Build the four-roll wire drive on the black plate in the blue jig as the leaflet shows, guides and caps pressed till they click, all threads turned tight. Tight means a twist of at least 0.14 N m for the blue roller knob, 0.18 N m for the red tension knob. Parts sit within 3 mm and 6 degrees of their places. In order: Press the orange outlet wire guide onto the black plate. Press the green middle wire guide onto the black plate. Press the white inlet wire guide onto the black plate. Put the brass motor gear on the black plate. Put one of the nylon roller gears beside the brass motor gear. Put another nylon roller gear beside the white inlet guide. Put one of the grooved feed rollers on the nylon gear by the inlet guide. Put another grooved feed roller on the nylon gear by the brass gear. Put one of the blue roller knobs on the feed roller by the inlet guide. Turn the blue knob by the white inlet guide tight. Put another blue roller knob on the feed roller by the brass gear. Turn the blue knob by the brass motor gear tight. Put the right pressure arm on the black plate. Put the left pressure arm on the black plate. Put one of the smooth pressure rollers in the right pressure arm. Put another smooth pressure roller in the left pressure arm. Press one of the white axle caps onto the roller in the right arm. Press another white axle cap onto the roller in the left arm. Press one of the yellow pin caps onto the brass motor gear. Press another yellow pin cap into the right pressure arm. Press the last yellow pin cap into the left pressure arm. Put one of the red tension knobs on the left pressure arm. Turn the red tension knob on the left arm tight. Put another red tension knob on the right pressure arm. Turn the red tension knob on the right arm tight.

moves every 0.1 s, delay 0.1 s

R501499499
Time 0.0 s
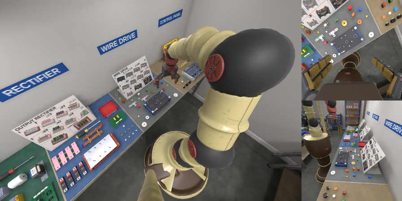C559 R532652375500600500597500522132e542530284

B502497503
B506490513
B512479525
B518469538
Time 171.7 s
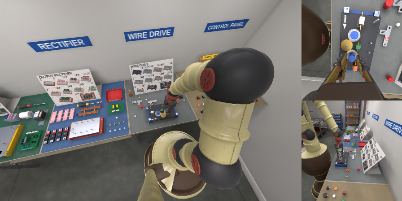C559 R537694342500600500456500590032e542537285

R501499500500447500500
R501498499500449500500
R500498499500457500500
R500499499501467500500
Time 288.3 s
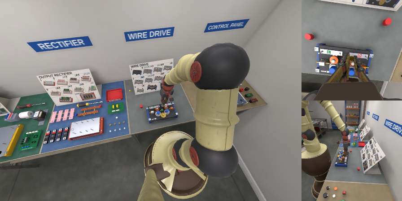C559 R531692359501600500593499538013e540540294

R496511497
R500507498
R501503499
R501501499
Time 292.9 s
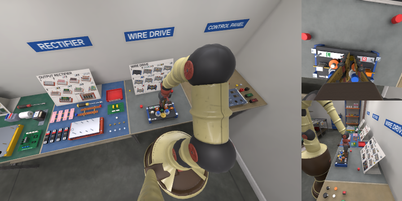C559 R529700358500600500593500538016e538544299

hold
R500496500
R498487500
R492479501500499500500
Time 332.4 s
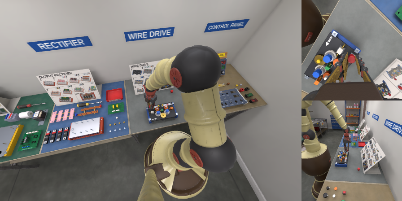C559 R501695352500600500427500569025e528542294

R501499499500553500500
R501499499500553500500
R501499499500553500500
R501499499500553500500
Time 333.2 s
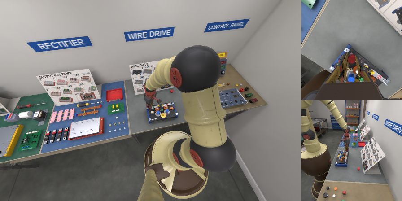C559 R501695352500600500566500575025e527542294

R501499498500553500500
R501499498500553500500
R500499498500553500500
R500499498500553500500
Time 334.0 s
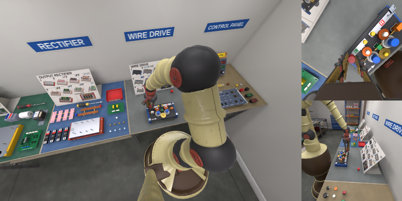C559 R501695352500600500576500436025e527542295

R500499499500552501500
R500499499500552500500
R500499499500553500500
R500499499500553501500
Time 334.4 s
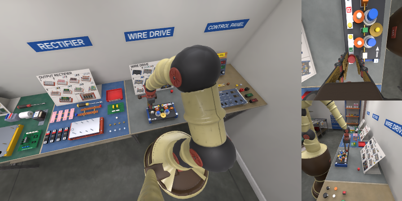C559 R501696352500600500511500401025e527542295

R500499499500553501500
R500499499500552500500
R501499499500546500500
R501499499500537500500
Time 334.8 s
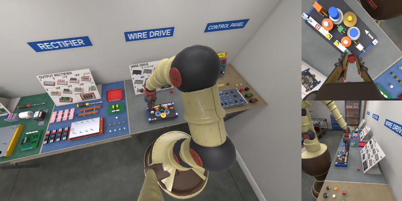C559 R501696352500600500439500420025e527542295

R501499499500523500500
hold
hold
R501498499500500500510
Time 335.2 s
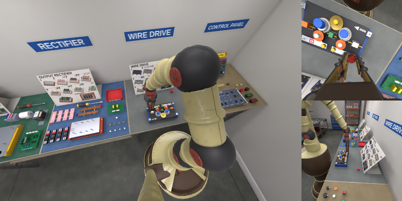C559 R502696352500600500420500440025e528542295

R501498499500500500509
hold
hold
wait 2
R501499500500499500500
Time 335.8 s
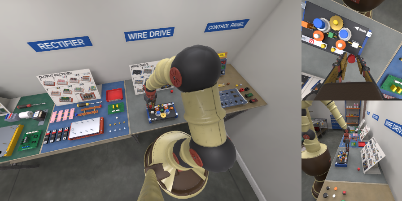C559 R502695352500600500420500440034e528542295

R501499500500490500500
R501499500500477500500
R501498499501463501500
R501498499500453501500
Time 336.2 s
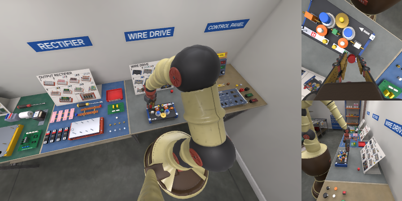C559 R501696352500600500435500424034e527542295

R502498499500449500500
R501499499500448500500
R501499499500447500500
R501499499500447500500
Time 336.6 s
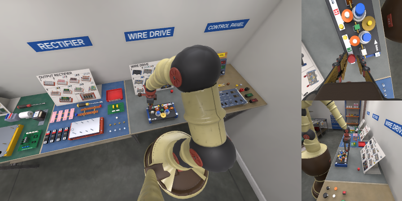C559 R501696352500600500504500400034e528542295

R501498500500447500500
R501498499500447500500
R501498499500447501500
R502499499500447501500
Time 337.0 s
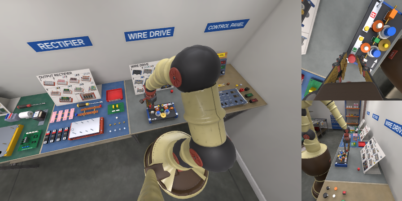C559 R501695352500600500573500431034e528542295

R502499500500448500500
R501499500500448500500
R501498499500447500500
R501498499501447500500
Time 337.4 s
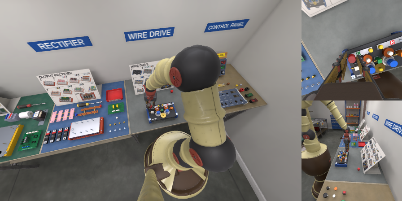C559 R501696352500600500600500501034e528542295

R501498499501447500500
R501499499500447500500
R501499499500447500500
R501498500500447500500
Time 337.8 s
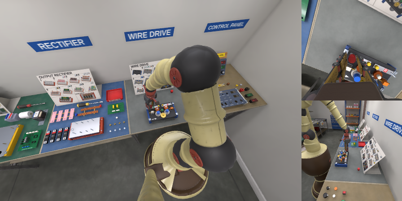C559 R501696352500600500571500571034e528542295

R502498499500448500500
R502498499500448500500
R501499499500447500500
R501499500500447500500
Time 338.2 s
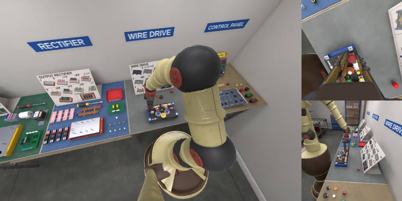C559 R502695352500600500502500600034e528542295

R501499500500447500500
R501498499500447501500
R501498499500447501500
R501498499501448500500
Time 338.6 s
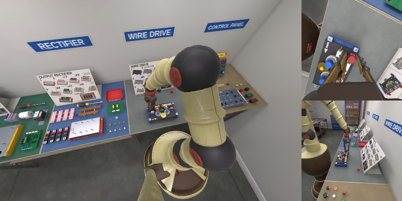C559 R502696352500600500431500573034e528542295

R501499499501448500500
R501499499500448500500
R501498499500454500500
R501498500500463500500
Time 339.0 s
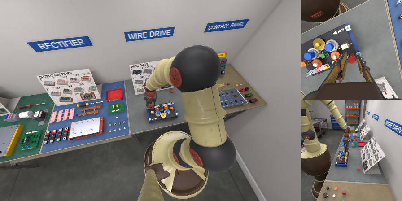C559 R501696352500600500400500506034e528542295

R501498499500477500500
hold
hold
R502499499500500501483
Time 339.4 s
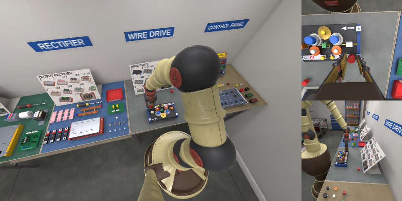C559 R501695352500600500402500478034e528542295

hold
hold
R501498500
hold
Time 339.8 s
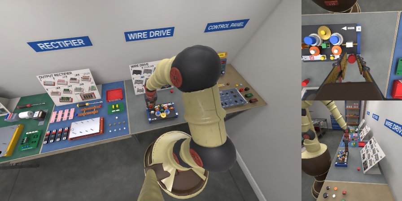C559 R502696352500600500402500478031e528542295

hold
hold
hold
R501498499500501500500
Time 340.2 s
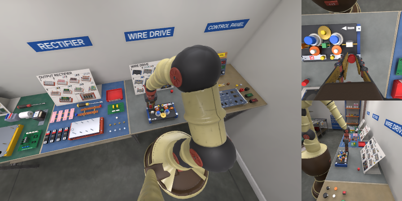C559 R502696352500600500402500478025e528542295

R501498499500511500500
R501498499500523500500
R501498499500537500500
R501499499500547500500
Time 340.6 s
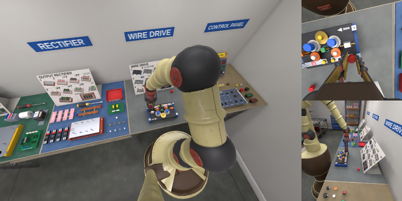C559 R502696352500600500400500501025e528542295

R501499499500551500500
R501499499500552500500
R501499499500553500500
R501499499500553500500
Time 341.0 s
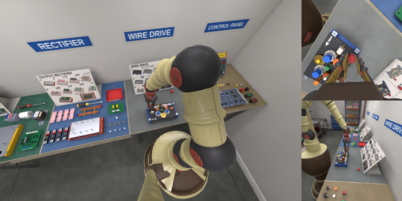C559 R501696352500600500427499568025e528542295

R501499499499553500500
R501499499499553500500
R501499499499553500500
R501499499499553500500
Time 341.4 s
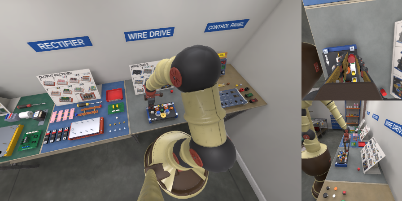C559 R501696352500600501495499600025e528542295

R501499499499553500500
R501499498499553500500
R501499498499553501500
R501499498500553501500
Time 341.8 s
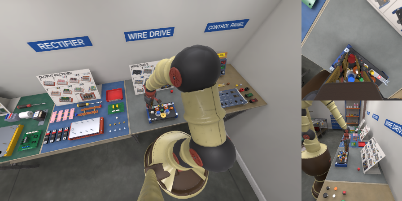C559 R501696352500600501566499575025e527542295

R501499498500553501500
R501499498500553501500
R501499499500553501500
R501499499500552501500
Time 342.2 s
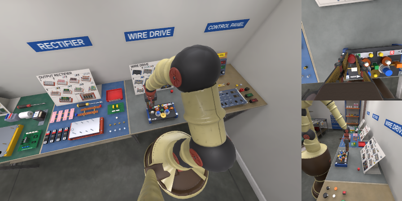C559 R502696352501600500600499507025e527542295

R500499499500552501500
R500499499500553501500
R500499499500553501500
R500499499500553501500
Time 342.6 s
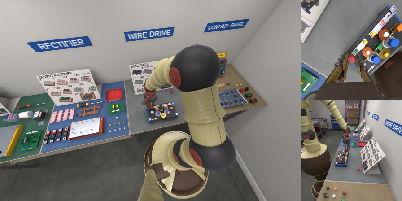C559 R501696352501600500577499436025e527542295

R500499499500553501500
R500499499500553501500
R500499499501553501500
R500499499501553501500
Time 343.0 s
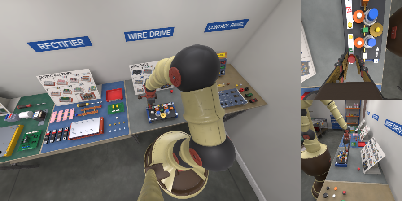C559 R501696352500600500511500401025e527542295

R500499499501553500500
R500499499501553500500
R501499499501546500500
R501498499501537500500
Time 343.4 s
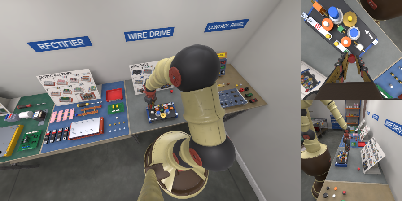C559 R501696352500600500439500420025e527542295

R501498499501523500500
hold
hold
R501498499501500500510
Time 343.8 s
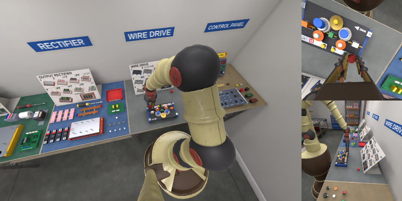C559 R502696352500600500420500440025e527542295

R501498499501500500509
hold
hold
R501499500500499500500
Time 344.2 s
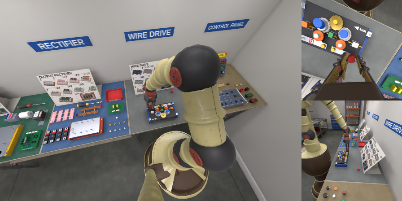C559 R502696352500600500420500440035e528541295

R501499500500489500500
R501499500500476500500
R501498499500463500500
R501498499500454500500
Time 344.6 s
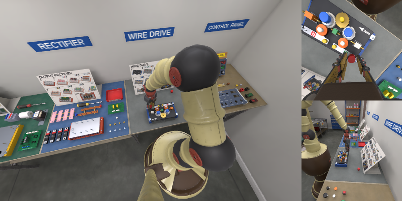C559 R501696352500600500436500423034e527542295

R501498499500449501500
R502499499500447501500
R502499499500447500500
R501499499500447500500
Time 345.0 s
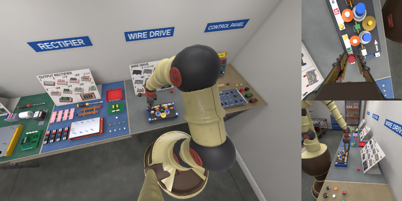C559 R502696352500600500505500400034e528542295

R501498499500447500500
R501498500500448500500
R501498500500448500500
R501499499500447500500
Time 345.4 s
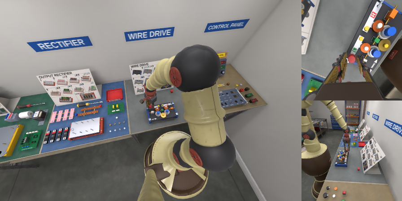C559 R501696352500600500573500431034e528542295

R501499499500447500500
R502499499500447500500
R502498500500447500500
R501498499500448501500
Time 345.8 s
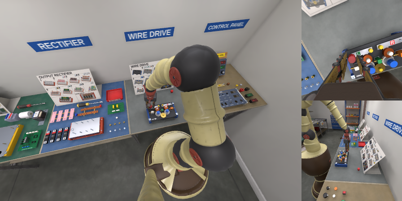C559 R502696352500600500600500502034e527542295

R501498499500448501500
R501499499500447500500
R501499500501447500500
R501499500501447500500
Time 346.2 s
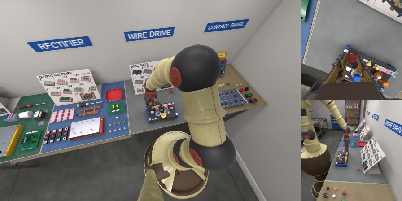C559 R501696352500600500571500571034e527542295

R502498499500447500500
R501498499500447500500
R501498499500448500500
R501499499500448500500
